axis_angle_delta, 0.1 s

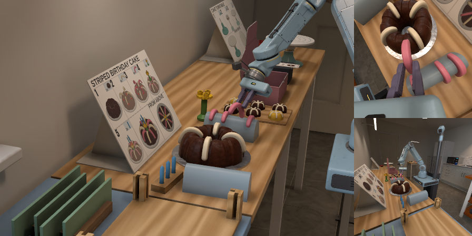R 492 126 137, 29 64 -72, 91 -42 0, 17. Base. Camera 124 1935 753, 29 -89 -35, -95 -32 4

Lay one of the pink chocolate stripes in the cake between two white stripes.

position: -0.6 3.0 -0.1; rotation: 0.01 0.00 -1.00 7.7; gripper: 1.4
base: 0.0 0.0 0.0
